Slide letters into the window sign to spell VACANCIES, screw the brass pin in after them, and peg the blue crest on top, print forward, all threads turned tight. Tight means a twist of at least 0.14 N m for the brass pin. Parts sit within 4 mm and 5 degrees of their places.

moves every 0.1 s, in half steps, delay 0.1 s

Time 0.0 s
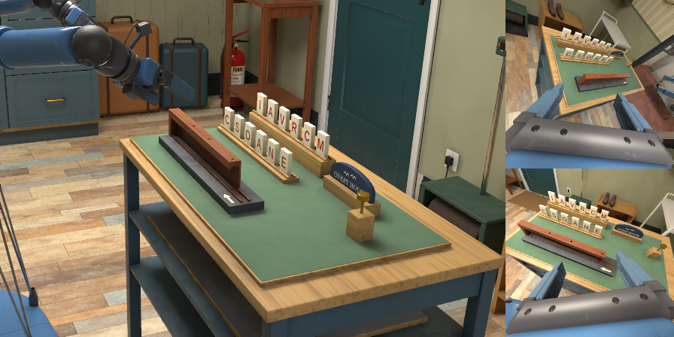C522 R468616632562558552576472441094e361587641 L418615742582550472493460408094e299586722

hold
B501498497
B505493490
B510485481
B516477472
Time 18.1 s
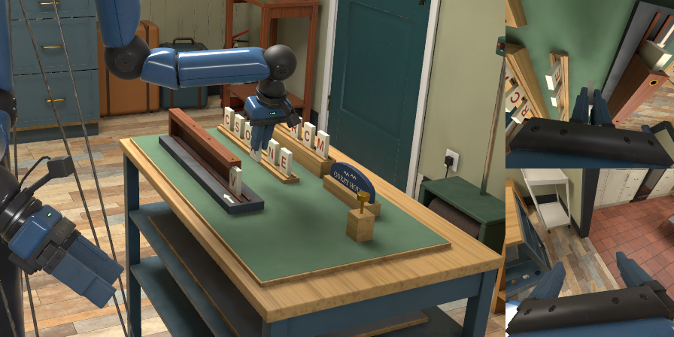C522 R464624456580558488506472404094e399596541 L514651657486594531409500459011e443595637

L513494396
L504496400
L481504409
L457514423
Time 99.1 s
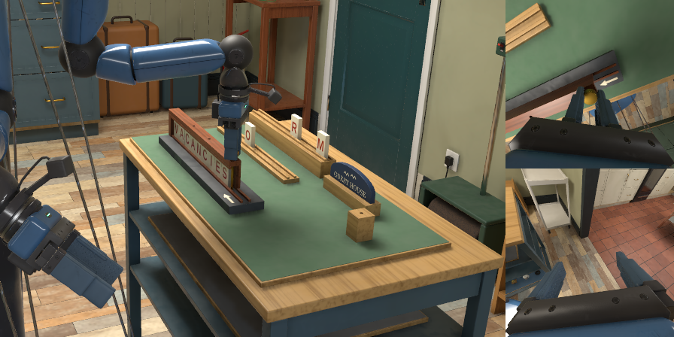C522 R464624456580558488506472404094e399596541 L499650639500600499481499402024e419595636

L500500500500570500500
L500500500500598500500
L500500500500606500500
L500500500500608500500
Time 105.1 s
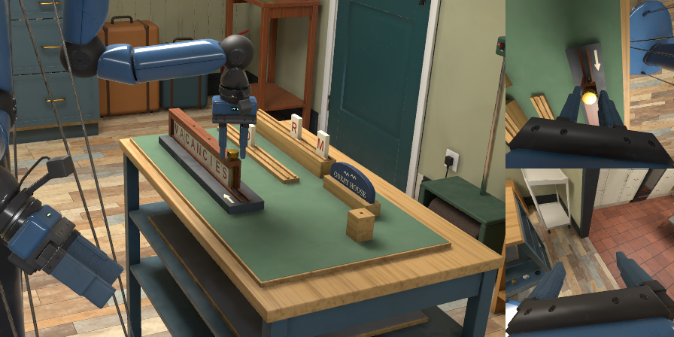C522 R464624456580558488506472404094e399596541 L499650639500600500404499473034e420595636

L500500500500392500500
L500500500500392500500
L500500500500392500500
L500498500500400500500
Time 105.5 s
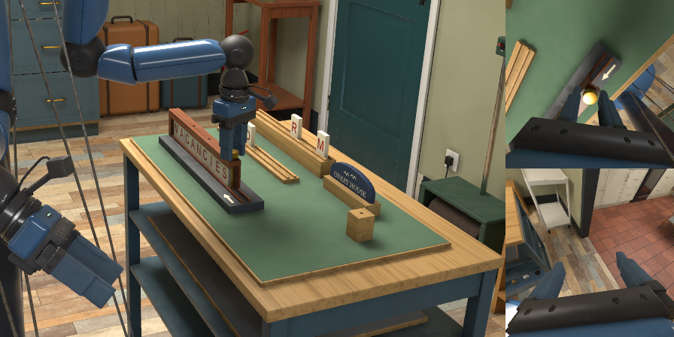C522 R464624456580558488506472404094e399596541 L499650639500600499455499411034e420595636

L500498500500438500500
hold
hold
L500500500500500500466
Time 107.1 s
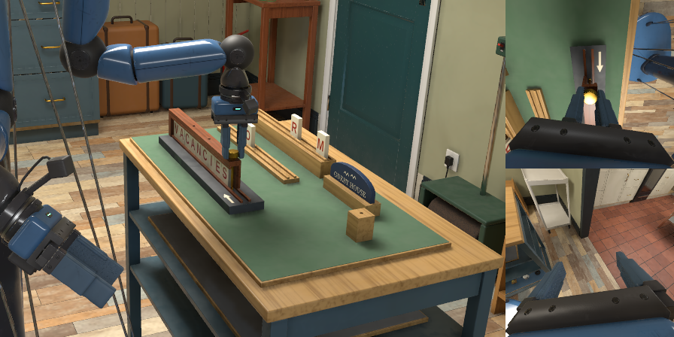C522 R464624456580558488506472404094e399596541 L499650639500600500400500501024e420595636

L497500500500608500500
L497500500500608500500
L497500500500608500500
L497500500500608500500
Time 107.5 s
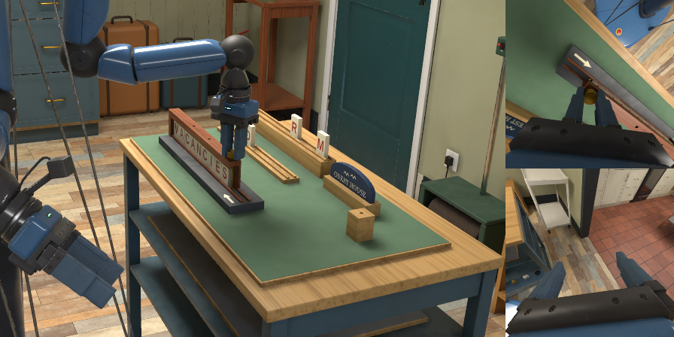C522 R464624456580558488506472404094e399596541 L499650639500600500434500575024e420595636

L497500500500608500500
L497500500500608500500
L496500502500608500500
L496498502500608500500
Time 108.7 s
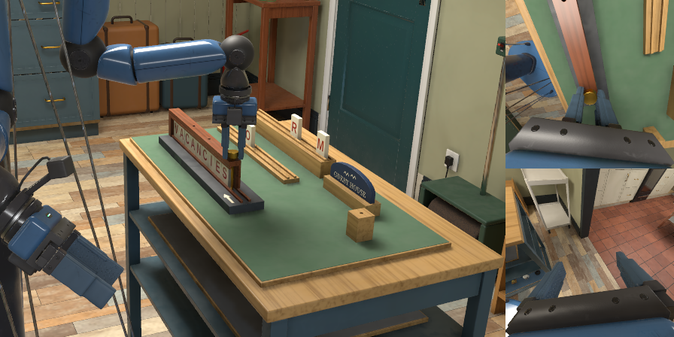C522 R464624456580558488506472404094e399596541 L499650639500600500598500480024e419595636

L497498503500608500500
L497498503500608500500
L499498504501608498500
L500498503501600498500
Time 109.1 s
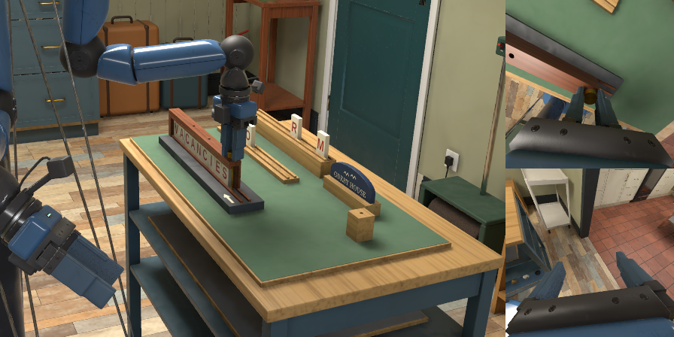C522 R464624456580558488506472404094e399596541 L499650639500600500551500414024e419595636

L500498503501562498500
hold
L499498502500502500500
hold
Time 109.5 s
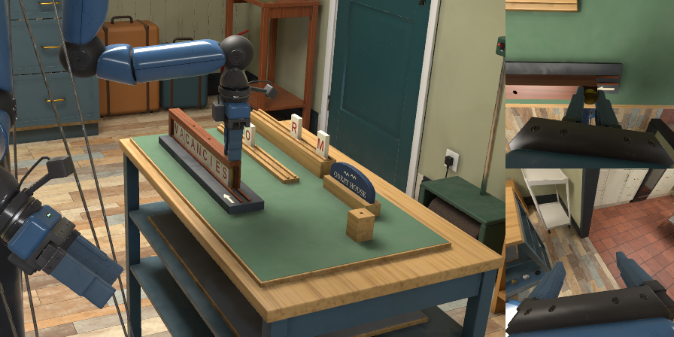C522 R464624456580558488506472404094e399596541 L499650639500600500525500403024e419595636

L499498502500500500510
hold
hold
L500498503500498500500
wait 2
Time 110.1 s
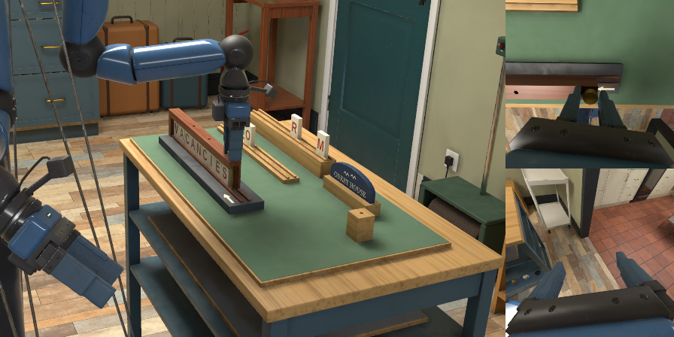C522 R464624456580558488506472404094e399596541 L499650640500600500526500403034e419595636

L500500500500492500500
L500500500500454500500
L498500499500412500500
L498500499500396500500
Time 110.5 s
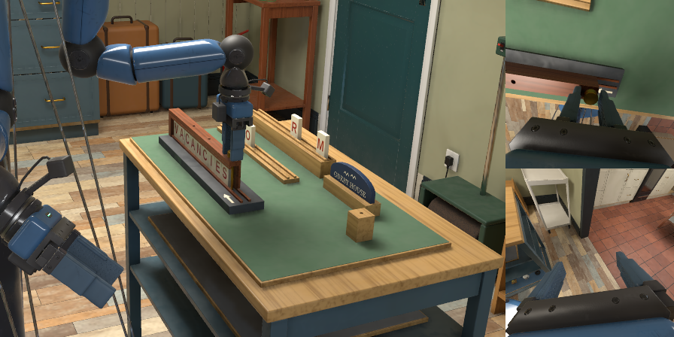C522 R464624456580558488506472404094e399596541 L499650640500600500549500413034e419595636

L500498500500394500500
L500498500500392500500
L500500500500392500500
L500500500500392500500
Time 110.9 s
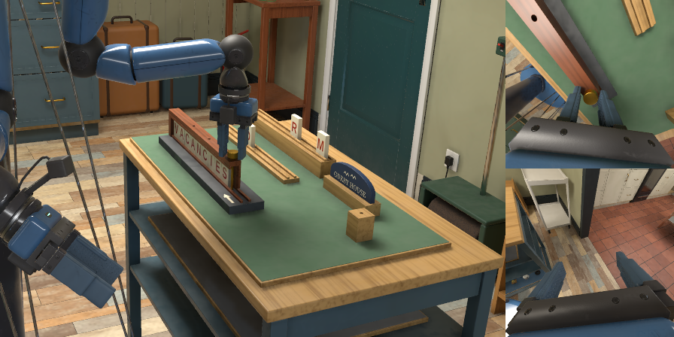C522 R464624456580558488506472404094e399596541 L499650639500600500599500487034e419595636

L500500500500392500500
L500500500500392500500
L500500500499392502500
L500500500499392502500
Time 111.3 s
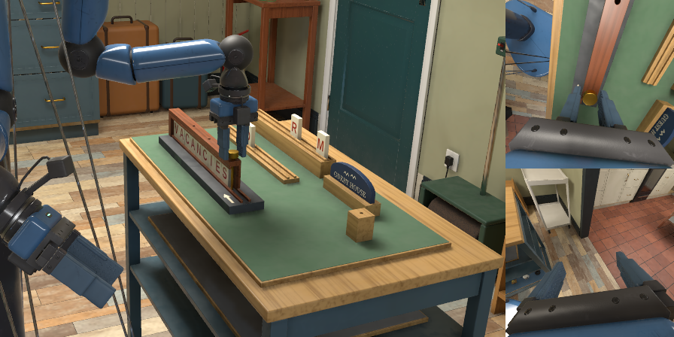C522 R464624456580558488506472404094e399596541 L499650639500600500576500565034e419595636

L500500500500392500500
L500498500500392500500
L500498500500392500500
L500500500500392500500
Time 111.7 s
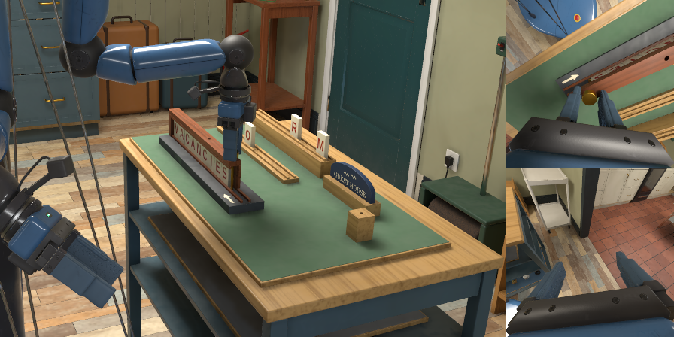C522 R464624456580558488506472404094e399596541 L499650639500600500513500599034e419595636

L500500500500392500500
L500500500500394500500
L500500500500394500500
L500500500500392500500
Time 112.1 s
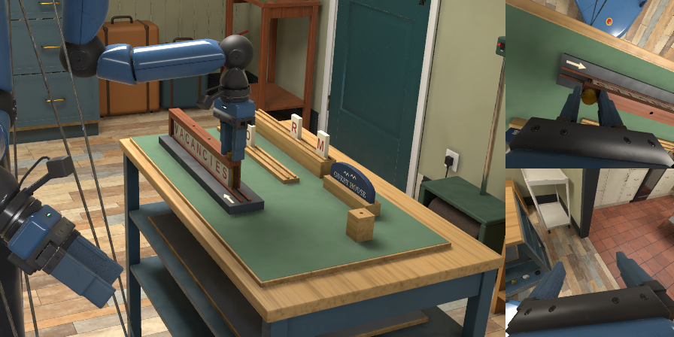C522 R464624456580558488506472404094e399596541 L499650639500600500428500570034e419595636

L500500500500392500500
L500498500500392500500
L500498500500392500500
L500500500498392499500
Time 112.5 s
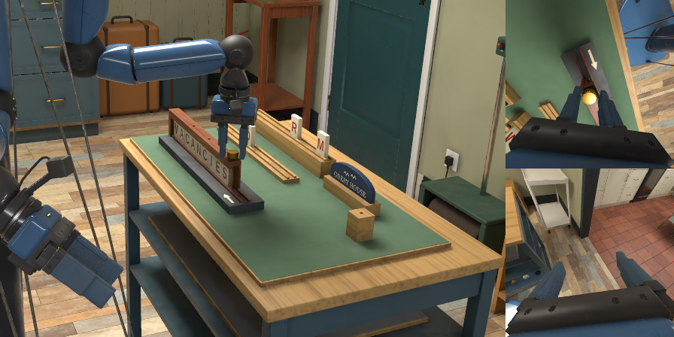C522 R464624456580558488506472404094e399596541 L499650639500600500400500494034e420595636

L500500500498392499500
L499500502500392500500
L499500502500392500500
L500500500500392500500
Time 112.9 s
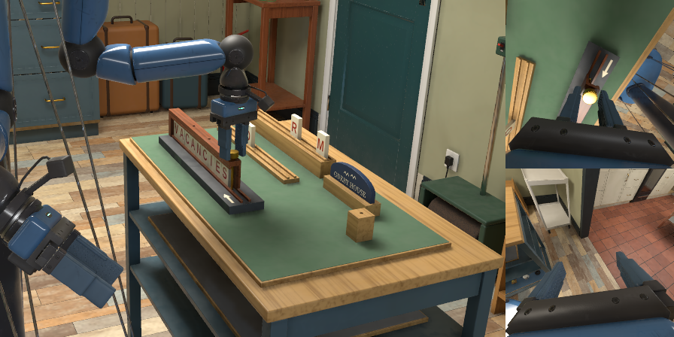C522 R464624456580558488506472404094e399596541 L499650640500600500430500429034e419595636

L500500500500400500500
L500500500500440500500
L500498500500480500500
hold
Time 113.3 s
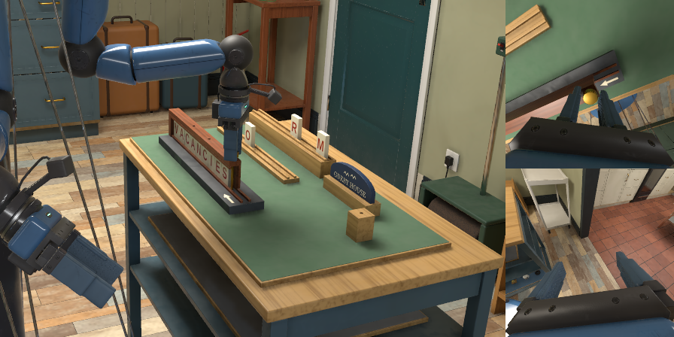C522 R464624456580558488506472404094e399596541 L499650640500600500481500402034e419595636

L500500500500500500466
hold
hold
hold
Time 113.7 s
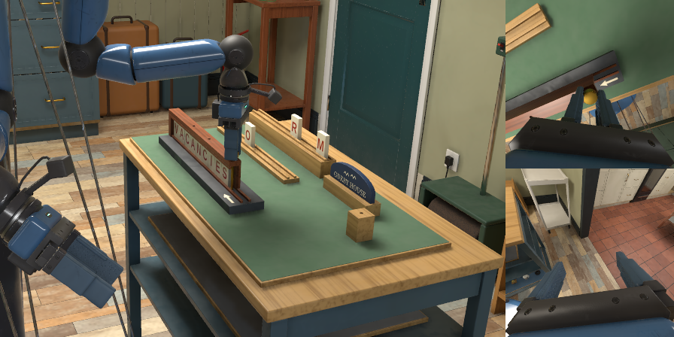C522 R464624456580558488506472404094e399596541 L499650639500600500481500402024e419595636

L500500500500508500500
L500500500500546500500
L500500500500588500500
L500500500500604500500
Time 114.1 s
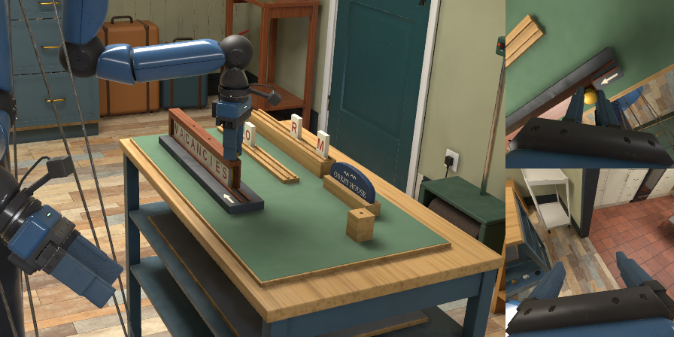C522 R464624456580558488506472404094e399596541 L499650639500600500448500414024e419595636

L500498500500608500500
L500498500500608500500
L500498500500608500500
L498498499500608500500
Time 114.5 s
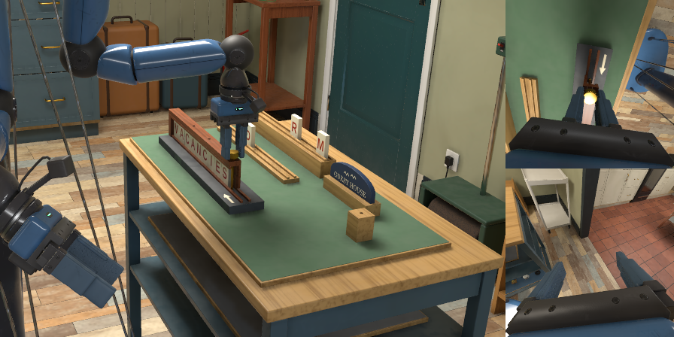C522 R464624456580558488506472404094e399596541 L499650639500600500402500480024e420595636

L498498499500608500500
L497498500500608500500
L497498500500608500500
L497498500500608500500
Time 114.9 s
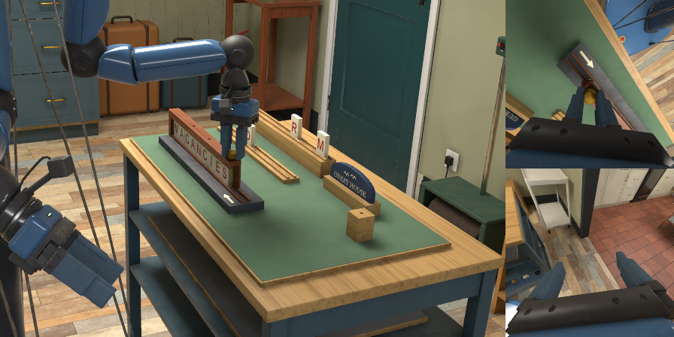C522 R464624456580558488506472404094e399596541 L499650639500600500419500559024e420595636

L497498500500608500500
L497498500500608500500
L497498500500608500500
L496498502500608500500
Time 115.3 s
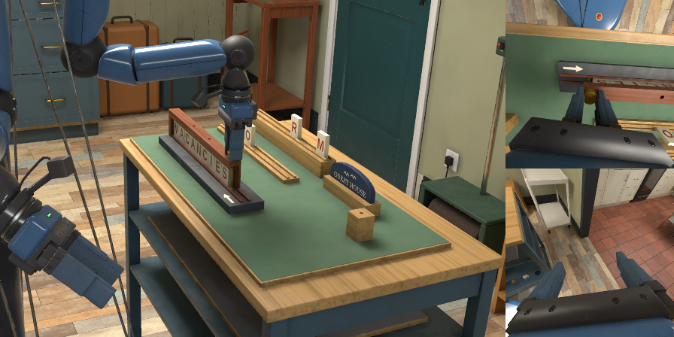C522 R464624456580558488506472404094e399596541 L500650639500600500490500599024e420595636

L496498502500608500500
L496498502500608500500
L496498502500608500500
L496498502500608500500
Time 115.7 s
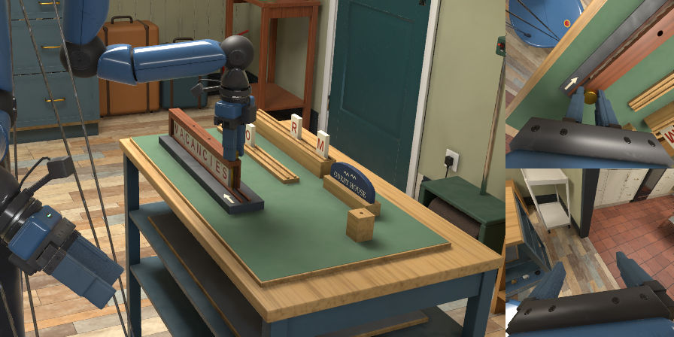C522 R464624456580558488506472404094e399596541 L500650639500600500567500574024e419595636

L496498502500608500500
L497498503500608500500
L497498503502608501500
L497498503503606500500
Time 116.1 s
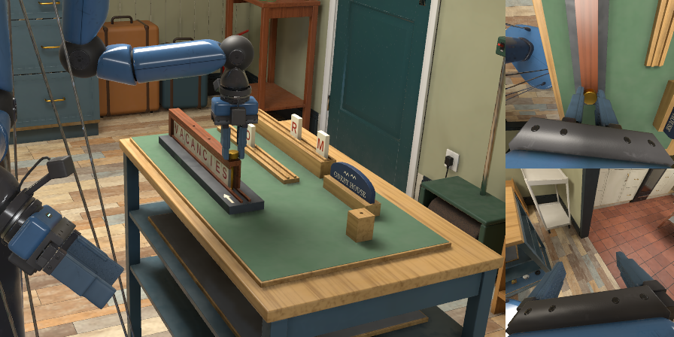C522 R464624456580558488506472404094e399596541 L499651639500600500600500501024e419595636

L497498503500606500500
L497498503500608500500
L497498503501608498500
L499498504501608498500
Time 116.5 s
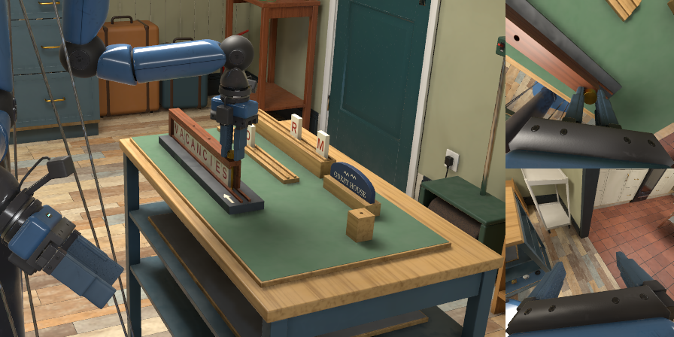C522 R464624456580558488506472404094e399596541 L499651639500600500568500427024e419595636

L500498503500602500500
L500498503500562500500
hold
hold
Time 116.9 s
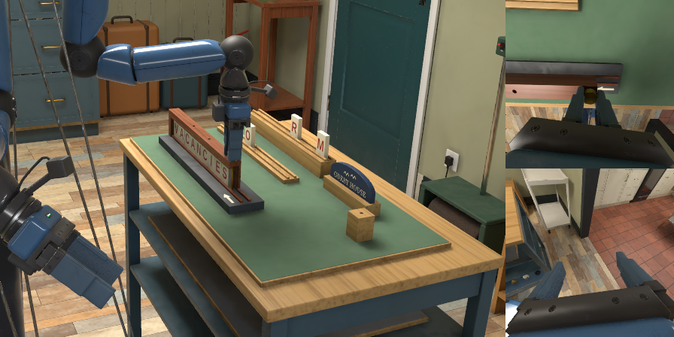C522 R464624456580558488506472404094e399596541 L499651639500600500526500403024e420595636

L500498503501500498500
hold
L500498503500500500510
hold
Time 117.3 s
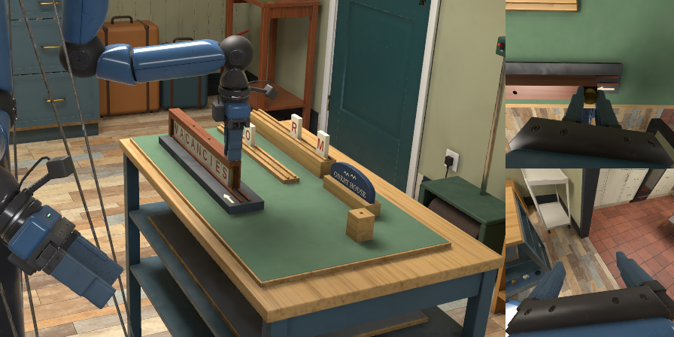C522 R464624456580558488506472404094e399596541 L499651639500600500525500403024e419595636

hold
hold
hold
hold
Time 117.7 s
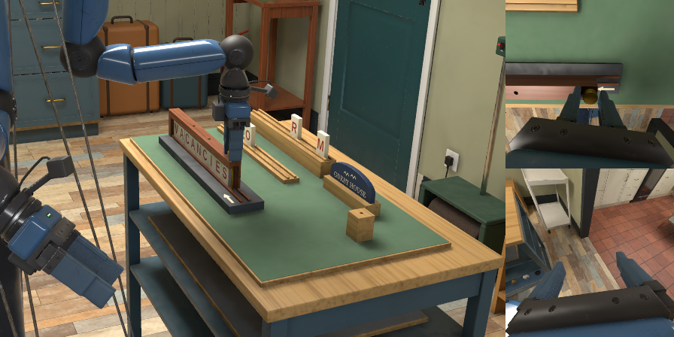C522 R464624456580558488506472404094e399596541 L499650640500600500525500403034e419595636

L498498499500492500500
L498498499500452500500
L500500500500412500500
L500500500500396500500
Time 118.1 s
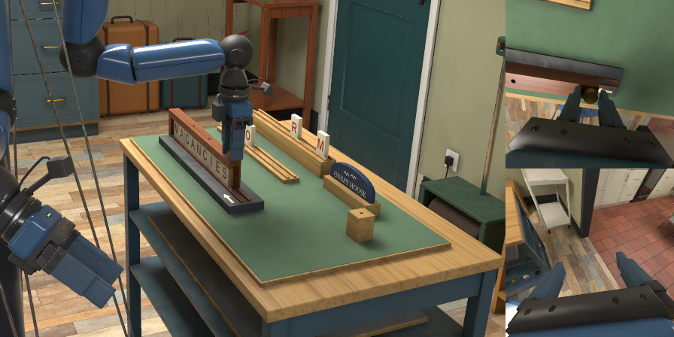C522 R464624456580558488506472404094e399596541 L499650639500600500558500418034e419595636

L500500500500392500500
L500500500500392500500
L500500500500392500500
L500500500500392500500
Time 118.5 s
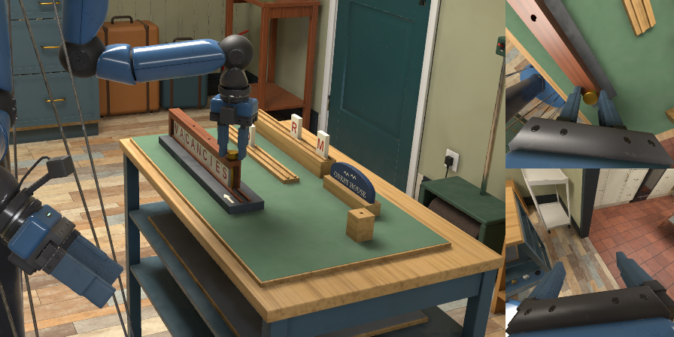C522 R464624456580558488506472404094e399596541 L499650639500600500599500488034e419595636

L500500500500394500500
L500500500499394502500
L500500500499392502500
L500498500500392500500
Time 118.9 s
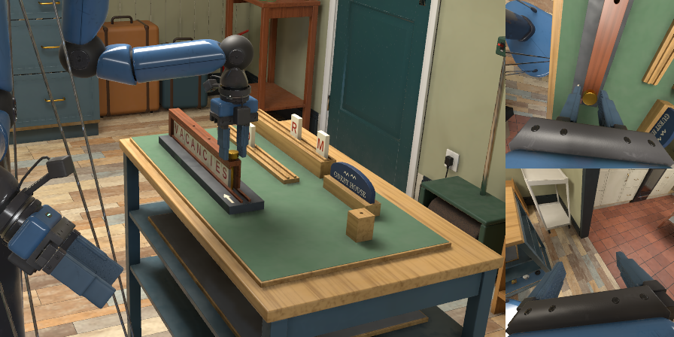C522 R464624456580558488506472404094e399596541 L499650639500600500576500565034e420595636

L500498500500400500500
L500500500500438500500
hold
hold
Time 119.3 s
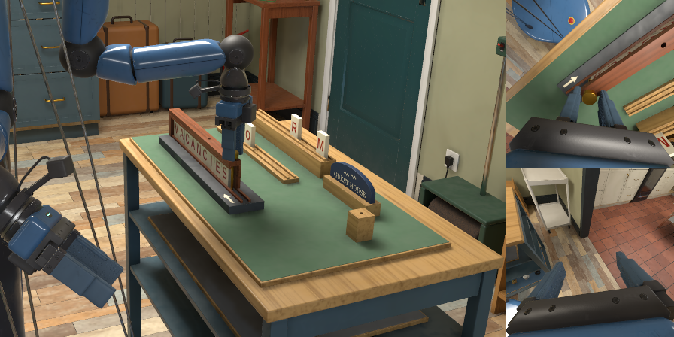C522 R464624456580558488506472404094e399596541 L499650639500600500538500593034e419595636

L499500502500500500466
hold
hold
hold
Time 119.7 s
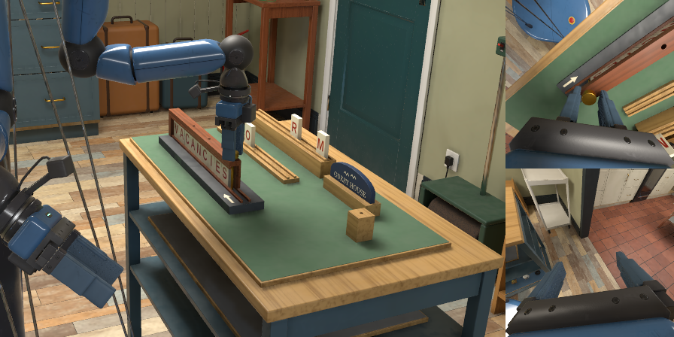C522 R464624456580558488506472404094e399596541 L499650640500600500537500593034e419595636

hold
L500498500
L500498500500506500500
L500498500500538500500
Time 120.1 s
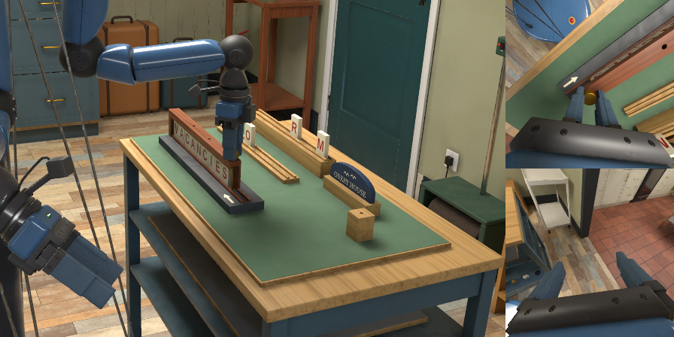C522 R464624456580558488506472404094e399596541 L499650639500600500539500592024e419595636

L500498500500574500500
L500498500500588500500
L500498500500590500500
L500498500500592500500
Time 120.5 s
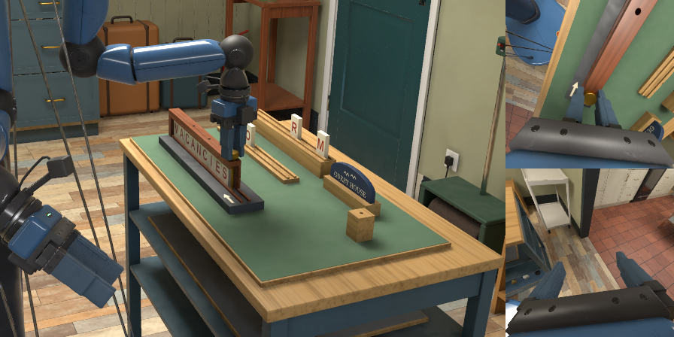C522 R464624456580558488506472404094e399596541 L499650640500600500586500552024e419595636

L500498500500592500500
L498498499500590500500
L498498499501590498500
L498498499500592500500
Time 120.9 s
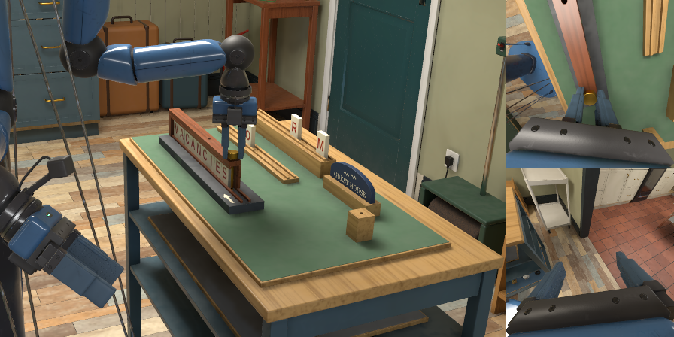C522 R464624456580558488506472404094e399596541 L499650640500600500599500484024e420595636

L498498499500592500500
L497498497498592499500
L496498499500590500500
L497498500500576500500
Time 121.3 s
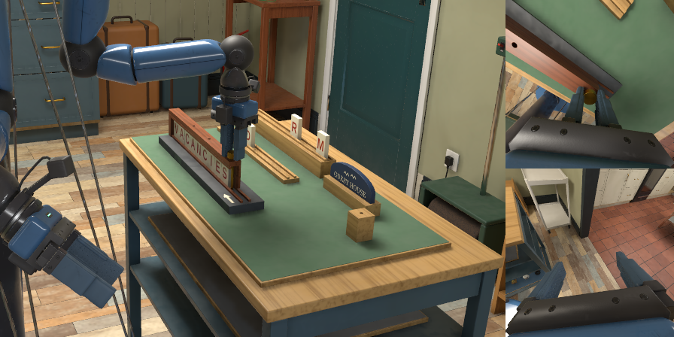C522 R464624456580558488506472404094e399596541 L499650639500600500566500425024e419595636

L497498500500560500500
L499498502500546500500
L499500502500534500500
L499500502500524500500
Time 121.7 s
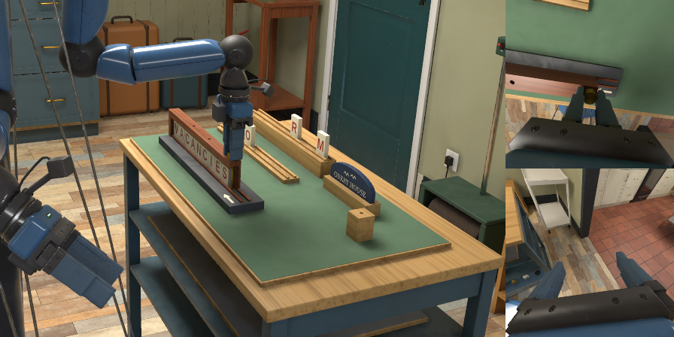C522 R464624456580558488506472404094e399596541 L499650639501600500535499406024e419595636

L497500500500516500500
L497500500502510501500
L499500502502508501500
hold
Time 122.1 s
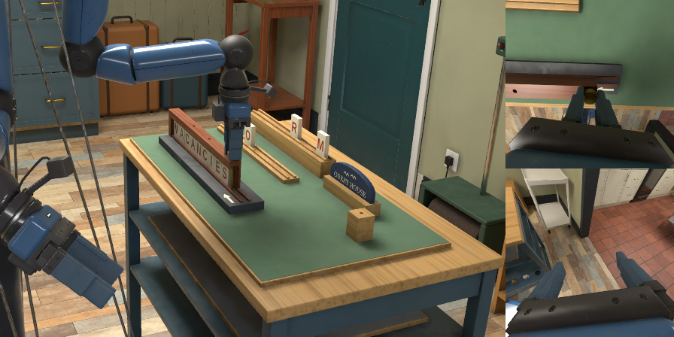C522 R464624456580558488506472404094e399596541 L499650639500600500527500404024e419595636

hold
L499500502500500500510
hold
hold
hold
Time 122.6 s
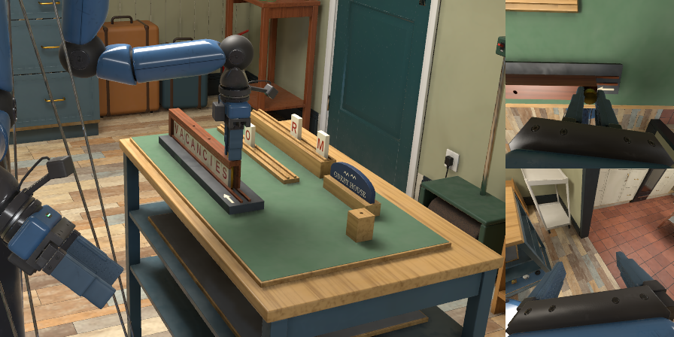C522 R464624456580558488506472404094e399596541 L499650639500600500526500403032e419595636

hold
hold
hold
hold
L500498500500462500500
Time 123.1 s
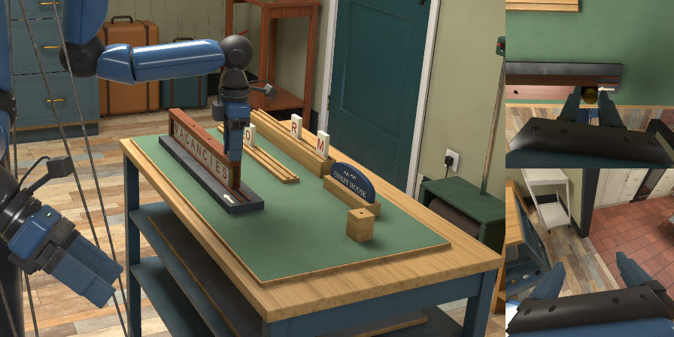C522 R464624456580558488506472404094e399596541 L499650639500600500526500403034e419595636

L500498500500424500500
L500500500500410500500
L500500500500410500500
L500500500500410500500
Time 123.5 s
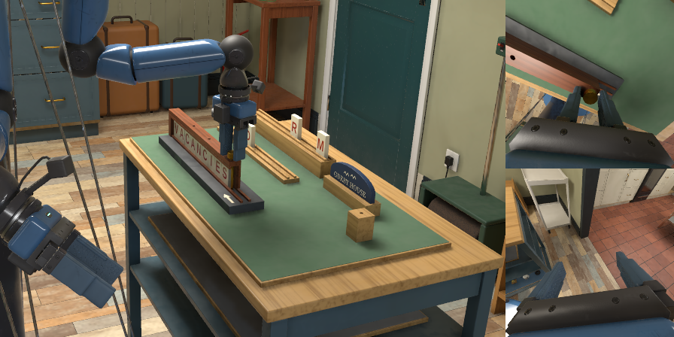C522 R464624456580558488506472404094e399596541 L499650639500600500579500438034e419595636

L500500500500416500500
L500500500500448500500
hold
L500498500500498500500
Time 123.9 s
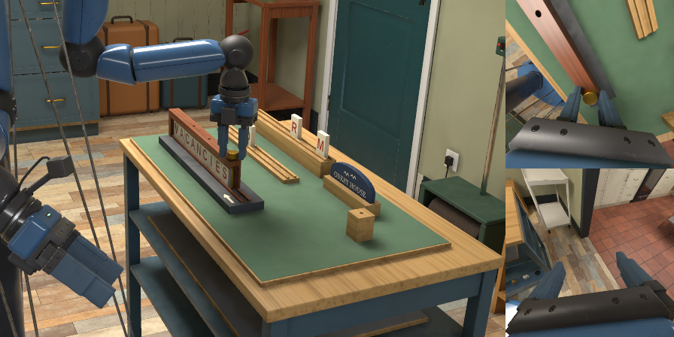C522 R464624456580558488506472404094e399596541 L499650639500600500597500474034e419595636

L500498500500500500466
hold
hold
hold
hold
